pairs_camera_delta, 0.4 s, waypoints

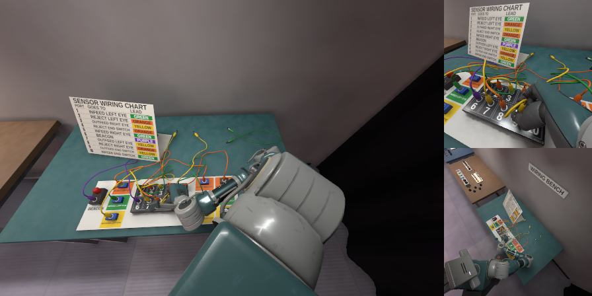R -232 214 625, -59 53 60, -8 -79 61, 0, tips 15 37 124, 17 58 124, 6 44 68, -10 42 60, -22 40 54. Base. Head -53 55. Camera 706, 0 -57 -82

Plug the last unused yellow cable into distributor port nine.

position x=-1 y=+0 z=+0 rotation rx=-0.1 ry=+0.0 rz=+0.0 grip=+11 thumb thumb_x=+0 thumb_y=-8 thumb_z=+1 index index_x=-1 index_y=+7 index_z=+2 middle middle_x=+0 middle_y=+0 middle_z=+5 ring ring_x=+0 ring_y=-1 ring_z=+5 little little_x=+0 little_y=-1 little_z=+4 | base forward=+0 left=+0 turn_left=+0.0 | head pan=+0.0 tilt=-0.1
